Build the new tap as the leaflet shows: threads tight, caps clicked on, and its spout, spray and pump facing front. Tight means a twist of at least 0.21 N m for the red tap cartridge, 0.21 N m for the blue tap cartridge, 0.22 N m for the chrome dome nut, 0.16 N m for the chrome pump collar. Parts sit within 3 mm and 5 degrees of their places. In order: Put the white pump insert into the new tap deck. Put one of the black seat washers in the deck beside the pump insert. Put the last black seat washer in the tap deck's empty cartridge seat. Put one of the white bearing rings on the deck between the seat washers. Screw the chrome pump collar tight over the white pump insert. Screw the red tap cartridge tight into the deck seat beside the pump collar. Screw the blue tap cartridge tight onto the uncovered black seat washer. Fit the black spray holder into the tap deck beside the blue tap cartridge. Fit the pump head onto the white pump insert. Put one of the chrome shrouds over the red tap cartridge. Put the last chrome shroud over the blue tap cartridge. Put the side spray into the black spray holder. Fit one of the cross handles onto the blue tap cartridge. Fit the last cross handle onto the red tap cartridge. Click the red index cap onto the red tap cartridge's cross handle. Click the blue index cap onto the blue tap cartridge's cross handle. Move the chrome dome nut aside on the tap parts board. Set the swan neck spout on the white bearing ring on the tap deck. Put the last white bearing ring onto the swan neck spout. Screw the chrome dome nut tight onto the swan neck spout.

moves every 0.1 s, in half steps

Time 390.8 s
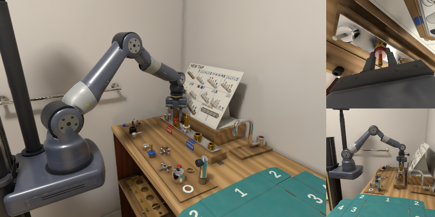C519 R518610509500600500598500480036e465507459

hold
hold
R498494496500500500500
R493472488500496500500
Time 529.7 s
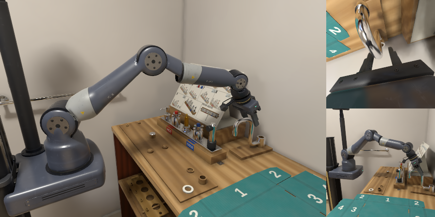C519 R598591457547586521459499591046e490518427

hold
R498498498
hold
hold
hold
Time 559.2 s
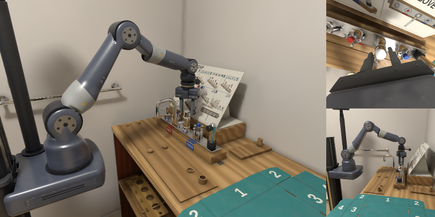C519 R529591489500600500591500459043e465498445

R498498498500384500500
R498498498500382500500
R498498498500384500500
R500498498500384500500
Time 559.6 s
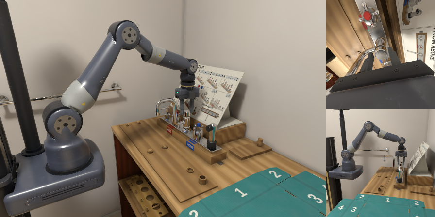C519 R529591489500600500584500554043e465498445

R500498498500386500500
R500498498500382500500
R498498498500382500500
R498498498500384500500
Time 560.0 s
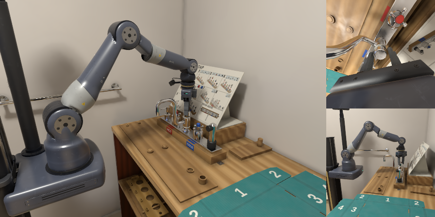C519 R529591489500600500511500599043e465498445

R498498498500384500500
R500500498500384500500
R500500498500384500500
R500498498500384500500
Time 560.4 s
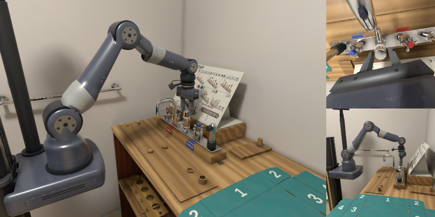C519 R529592489500600500438500579043e465498445

R498498498500384500500
R498498498500384500500
R498498498500384500500
R500498498500384500500
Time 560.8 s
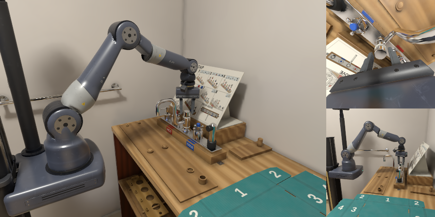C519 R529591489500600500400500491043e465498445

R500498498500384500500
R498498498500384500500
R498498498500384500500
R498498498500384500500
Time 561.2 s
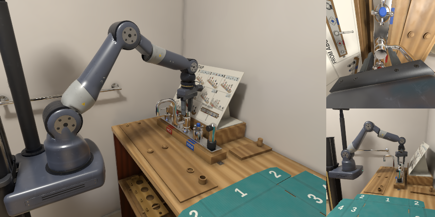C519 R529591489500600500444500417043e465498445

R500500498500386500500
R500500498502384500500
R498498498502414500500
R498498496500462498500
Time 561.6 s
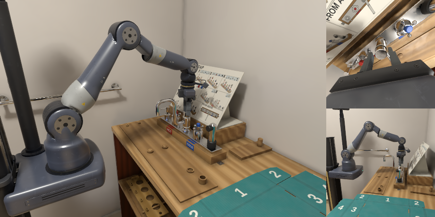C519 R529591489500600500520500402043e465498445

hold
R498498498500500500500
hold
R500498498500500500460
R500498498500500500460
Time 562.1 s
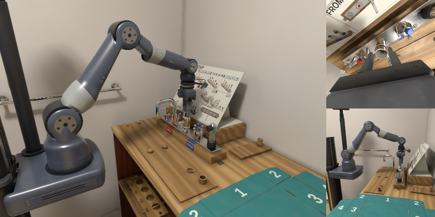C519 R529591489500600500523500403041e465498445

R498498498500500500460
hold
hold
R498498498502532500500
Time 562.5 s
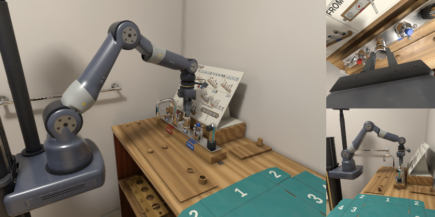C519 R529591489500600500523500403032e465498445

R498498498502578500500
R498498498500608500500
R498498498500614500500
R498498498502616500500
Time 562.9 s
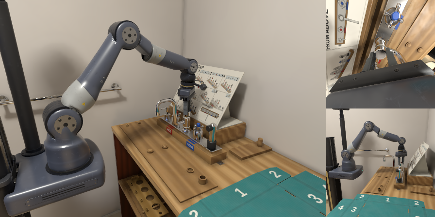C519 R529591489500600500454500411032e465498445

R498498498500618500500
R498498498500618500500
R498498498500616500500
R498498498500616500500
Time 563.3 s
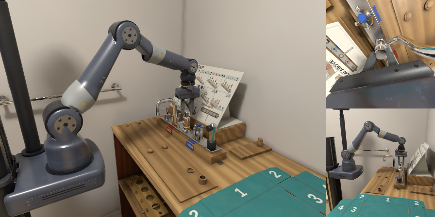C519 R529592489500600500405500469032e465498445

R498498498500618500500
R498498498500616500500
R498498498500616500500
R498498498500616500500
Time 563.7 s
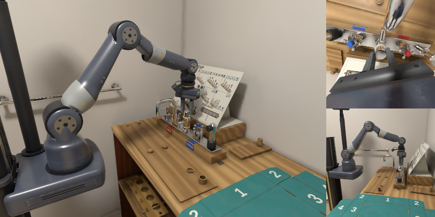C519 R529592489500600500423500563032e465498445

R498498498500616500500
R498498498500616500500
R498498498500614500500
R498498498500614500500
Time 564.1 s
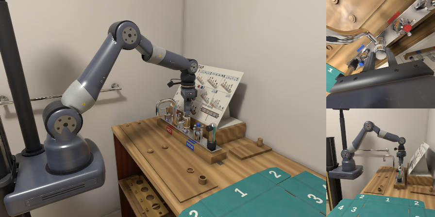C519 R529592489500600500500500600032e465498445

R498498498500616500500
R498498498500616500500
R498498498500616500500
R498498498500616500500
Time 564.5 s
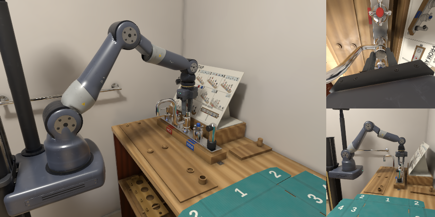C519 R529592489500600500577500564032e465498445

R498498498500616500500
R498498498500616500500
R498498500500616500500
R498498500500616500500
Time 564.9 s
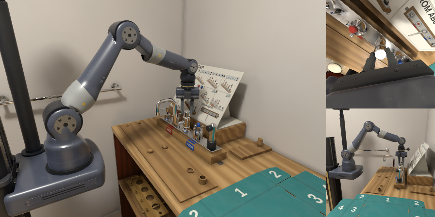C519 R529592489500600500600500491032e465498445

R498498498500614500500
R498498498500586500500
R498498498500538500500
R498498498500510500500
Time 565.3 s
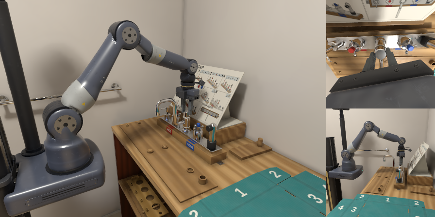C519 R529592489500600500570500428032e465498445

hold
R498498498500500500511
hold
hold
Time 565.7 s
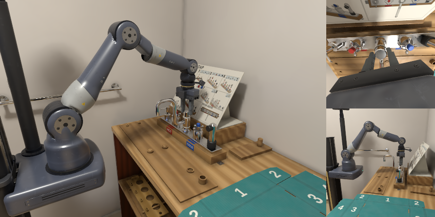C519 R529592489500600500569500428041e465498445

hold
hold
R500498498500468500500
R500498498500422500500
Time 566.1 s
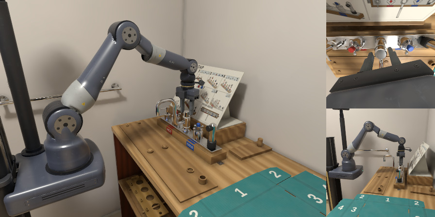C519 R529592489500600500576500435043e465498445

R498500498500394500500
R498500498500384500500
R498498498500382500500
R500498498500382500500
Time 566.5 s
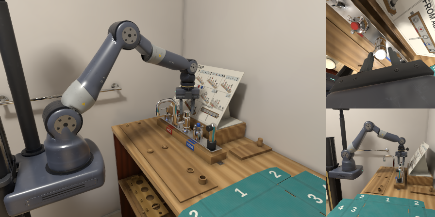C519 R529592489500600500599500514043e465498445

R500498498500386500500
R500498498500384500500
R498498498500384500500
R498498498500386502500
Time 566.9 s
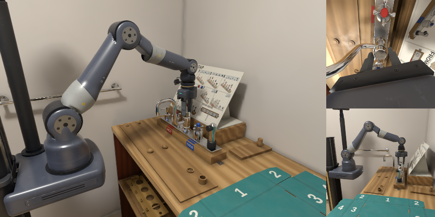C519 R529592489501600500552500586043e465498445

R498498498500386502500
R500500498500384500500
R498498498500384500500
R498498498500382500500
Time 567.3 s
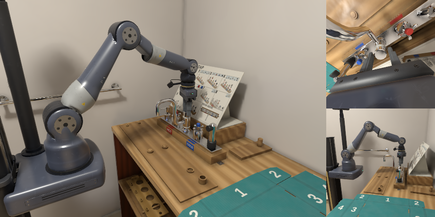C519 R529592489500600500467500594043e465499445

R500498498502384500500
R500498498500386500500
R498498498500382500500
R498500498500384500500
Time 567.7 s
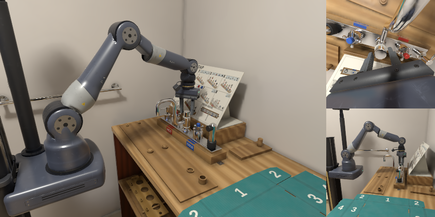C519 R529592489500600500406500535043e465499445

R498498496500382500500
R498498498500384500500
R500498498500384500500
R500498498500384500500
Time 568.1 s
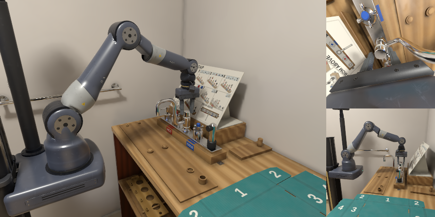C519 R529592489500600500414500449043e465499445

R498498498502382500500
R498498498502382500500
R500498498500384498500
R500500498500386498500
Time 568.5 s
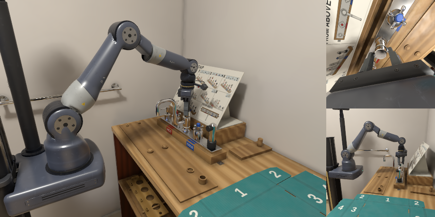C519 R529592489500600500485500401043e465498445

R498500498500414500500
R498498498500462500500
R500498498500492500500
hold
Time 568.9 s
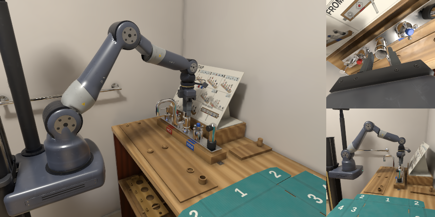C519 R529592489500600500524500403043e465498445

R498498498500500500460
R498498498500500500460
R498498498500500500461
hold
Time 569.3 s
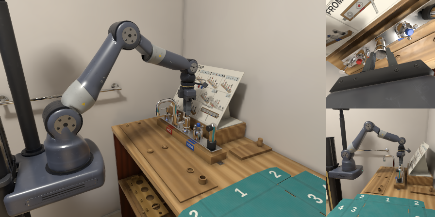C519 R529592489500600500524500403032e465498445

R498498498502502500500
R498498498502532500500
R498498498500578500500
R498498498500606500500
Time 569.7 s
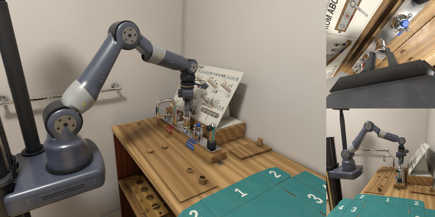C519 R529592489500600500486500401032e465498445

R498498498502614500500
R498498498500618500500
R498498498500618500500
R498498498502618500500
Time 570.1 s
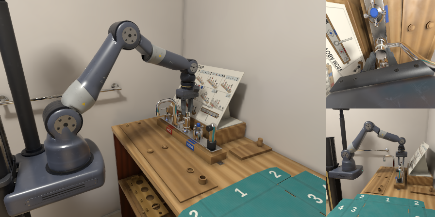C519 R529592489500600500414500449032e465498445

R498498498500618500500
R498498498500616500500
R498498498500616500500
R498498498500616500500
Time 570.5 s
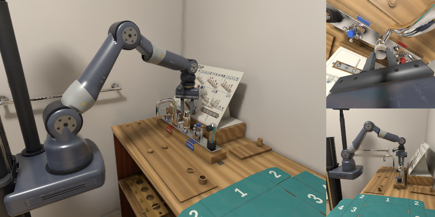C519 R529592489500600500406500534032e465498445

R498498498500616500500
R498498498500616500500
R498498498500616500500
R498498498500616500500
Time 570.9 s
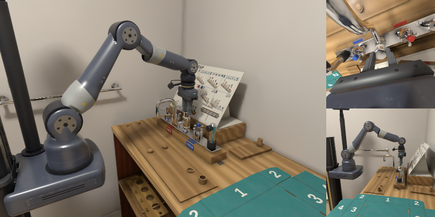C519 R529592489500600500467500594032e465498445

R498498498500618500500
R498498498500618500500
R498498498500616500500
R498498498500616500500
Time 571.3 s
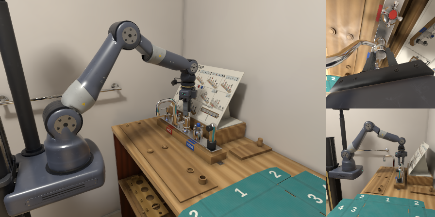C519 R529592489500600500552500585032e465498445

R498498498500616500500
R498498500500616500500
R498498500500616500500
R498498500500618500500
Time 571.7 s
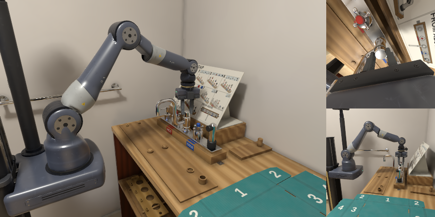C519 R529592489500600500599500514032e465498445

R498498500500616500500
R498498500500618500500
R498498500500616500500
R498498500500586500500
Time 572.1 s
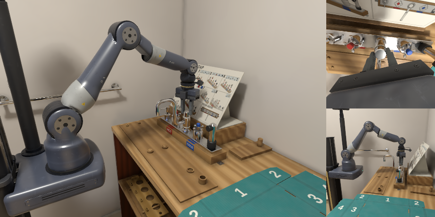C519 R529592489500600500575500434032e465498445

R498498500500538500500
hold
hold
R498498500500500500511
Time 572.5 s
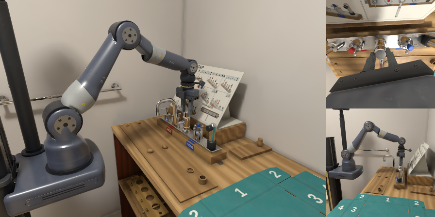C519 R529592489500600500569500427033e465498445

hold
hold
hold
R500498496500488500500
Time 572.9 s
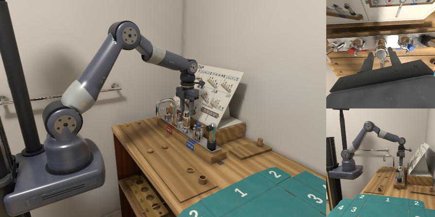C519 R529592489500600500570500428043e465499445

R500498496500446500500
R500498498502404500500
R498498498502384500500
R498500498500384500500
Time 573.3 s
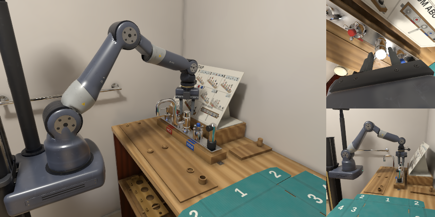C519 R529592489500600501598500481043e465498445

R498500498500386500500
R500498498500386500500
R500498498500384500500
R498498498500382500500
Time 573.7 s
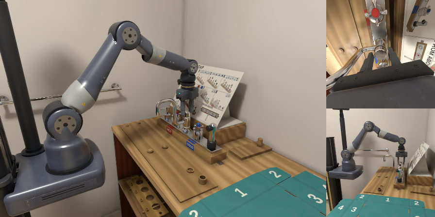C519 R529592489500600500570500571043e465499445

R498498498500384500500
R498498498500382500500
R500498498500382500500
R500498498500382500500
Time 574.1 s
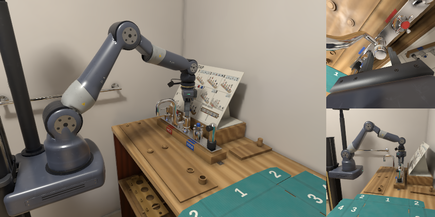C519 R529592489500600500489500599043e465499445

R498498498500384500500
R498500498500384500500
R498498498500382500500
R500498498500382500500
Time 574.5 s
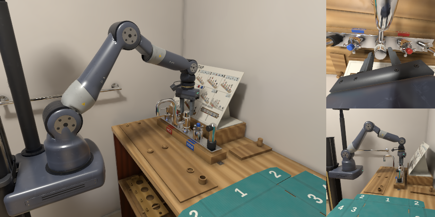C519 R529592489500600500416500554043e465499445

R500498498500384500500
R498500498500384500500
R498498498500384500500
R498498498500384500500
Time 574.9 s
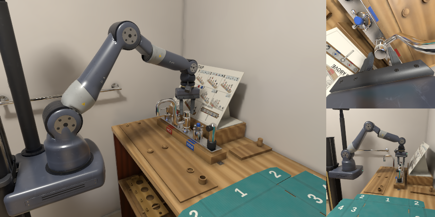C519 R529592489500600500405500469043e465499445

R500498498502384500500
R500498498502384500500
R500498496500384500500
R498498498500384500500
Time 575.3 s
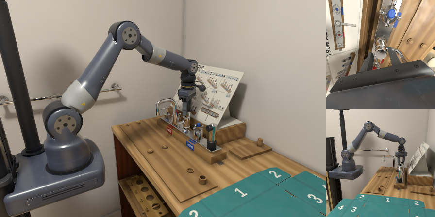C519 R529592489500600500463500407043e465499445

R498498498500384500500
R498498498500396498500
R498500498500438498500
R498498498500478500500
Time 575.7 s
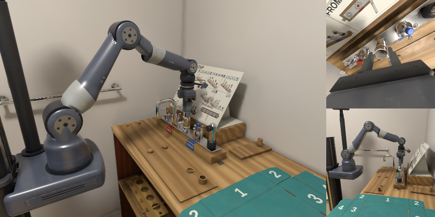C519 R529592489500600500522500402043e465498445

R500498498
hold
R500498498500500500460
R498498498500500500460
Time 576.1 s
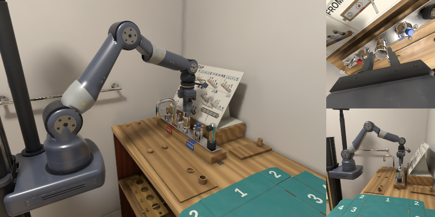C519 R529592489500600500524500403041e465499445

R498500498502500500460
hold
R498500498500512500500
R498500498500554500500
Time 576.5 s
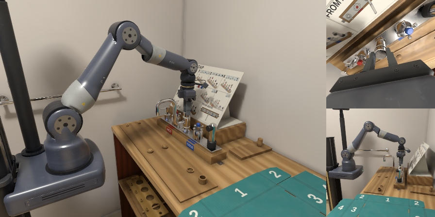C519 R529592489500600500515500401032e465499445

R498500498500596500500
R498500498500612500500
R498500498500616500500
R498500498500616500500
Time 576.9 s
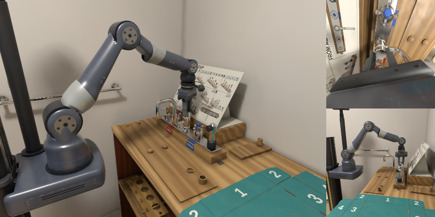C519 R529592489500600500436500423032e465499445

R498500498500618500500
R498500498500616500500
R498500498500616500500
R498500498500616500500
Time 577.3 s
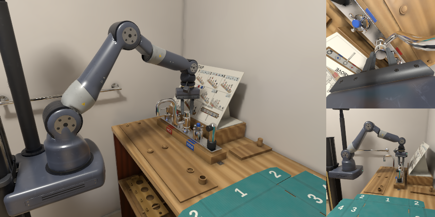C519 R529592489500600500400500501032e465499445

R498500500500618500500
R498500500500616500500
R498500498500616500500
R498500498500616500500
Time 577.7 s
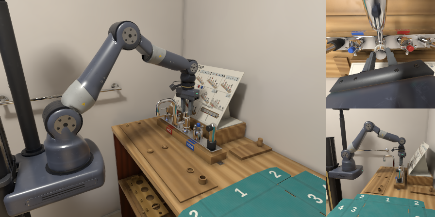C519 R529592489500600500429500571032e465499445

R498500498500618500500
R498500498500618500500
R498500498500616500500
R498500498500614500500
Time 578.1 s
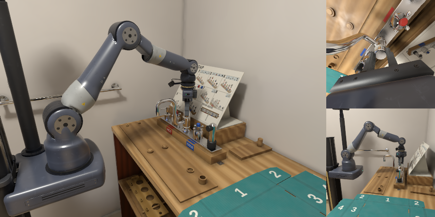C519 R529592489500600500521500598032e465499445

R498500498500616500500
R498500498500616500500
R498500498500616500500
R498500498500618500500
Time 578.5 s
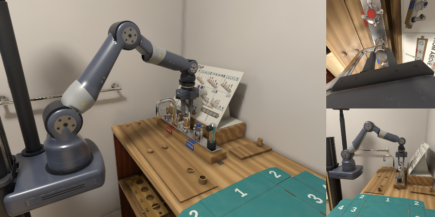C519 R529592489500600500589500545032e465499445

R498500498500618500500
R498500498500618500500
R498500498500616500500
R498500498500616500500
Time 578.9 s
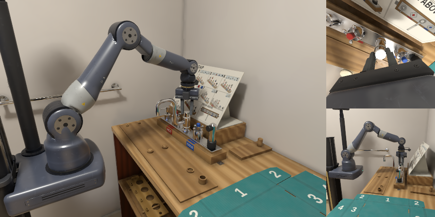C519 R529592489500600500591500459032e465499445

R498500498500606500500
R498498498500562500500
hold
hold
